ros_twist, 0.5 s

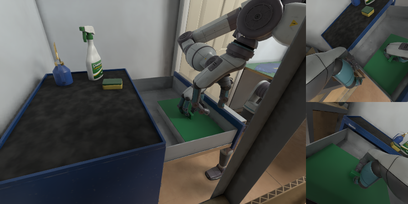R 521 -58 77, 2 3 -100, 100 -1 2, 10, tips 21 43 152, 29 73 153, 6 73 154. L 585 125 251, -32 11 -94, -88 35 34, 30, tips 21 -33 153, 30 -84 154, 6 -83 155. Base. Camera 926 426 507, -33 -78 -53, -93 36 5

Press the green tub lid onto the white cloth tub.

right_twist: {linear: {x: 0.002, y: -0.004, z: 0.058}, angular: {x: 0.01, y: -0.03, z: 0.00}}
right_gripper: {position: 0.013}
right_thumb: {thumb_x: -0.008, thumb_y: -0.061, thumb_z: 0.021}
right_index: {index_x: 0.000, index_y: 0.038, index_z: 0.014}
right_middle: {middle_x: -0.003, middle_y: 0.023, middle_z: 0.009}
left_twist: {linear: {x: 0.000, y: 0.000, z: 0.000}, angular: {x: 0.00, y: 0.00, z: 0.00}}
left_gripper: {position: 0.030}
left_thumb: {thumb_x: 0.000, thumb_y: 0.000, thumb_z: 0.000}
left_index: {index_x: 0.000, index_y: 0.000, index_z: 0.000}
left_middle: {middle_x: 0.000, middle_y: 0.000, middle_z: 0.000}
cmd_vel: {linear: {x: 0.000, y: 0.000}, angular: {z: 0.000}}
